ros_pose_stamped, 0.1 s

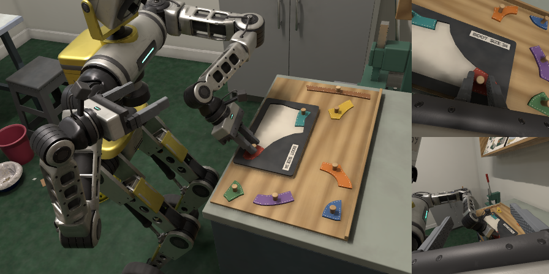R 246 -267 336, 46 89 -7, 89 -45 10, 110. L 412 -70 39, 66 1 -75, 2 -100 0, 24. Base. Camera 631 -850 809, -31 68 -66, 94 31 -12
right_pose: {position: {x: 0.2458, y: -0.2670, z: 0.3356}, orientation: {x: -0.605, y: -0.412, z: -0.600, w: 0.324}}
right_gripper: {position: 0.1100}
left_pose: {position: {x: 0.4117, y: -0.0697, z: 0.0389}, orientation: {x: -0.936, y: -0.008, z: -0.351, w: 0.002}}
left_gripper: {position: 0.0243}
base: {forward: 0.0000, left: 0.0000, turn_left: 0.000}

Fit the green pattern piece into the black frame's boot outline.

right_pose: {position: {x: 0.2458, y: -0.2670, z: 0.3358}, orientation: {x: -0.605, y: -0.412, z: -0.600, w: 0.324}}
left_pose: {position: {x: 0.4117, y: -0.0697, z: 0.0450}, orientation: {x: -0.936, y: -0.009, z: -0.351, w: 0.001}}
base: {forward: -0.0003, left: 0.0000, turn_left: 0.000}
